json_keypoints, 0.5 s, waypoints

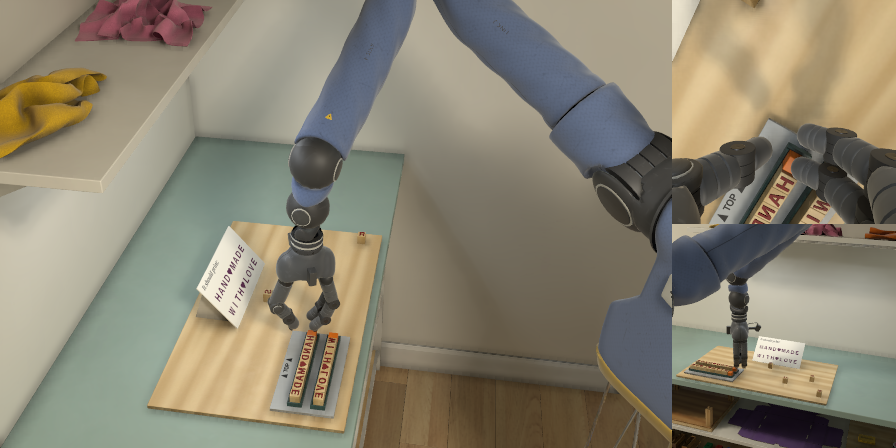R 546 -547 860, 3 -3 -100, -99 14 -3, 18, tips 0 -21 177, 15 20 178, -15 17 178. Base. Camera 1017 576 1920, -36 -74 -57, -90 43 1
{"arm": {"points": [542.0, -543.4, 979.7, 564.1, -550.1, 860.4, 527.0, -544.9, 859.1], "thumb": [0.0, -21.3, 176.8], "index": [15.2, 20.2, 178.3], "middle": [-15.2, 17.1, 177.9]}, "base": [0.0, 0.0, 0.000]}

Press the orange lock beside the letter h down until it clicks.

{"arm": {"points": [541.9, -541.8, 987.1, 581.8, -554.0, 869.2, 512.0, -543.7, 865.6], "thumb": [0.0, -34.7, 176.8], "index": [15.2, 33.4, 178.3], "middle": [-15.2, 51.3, 182.3]}}
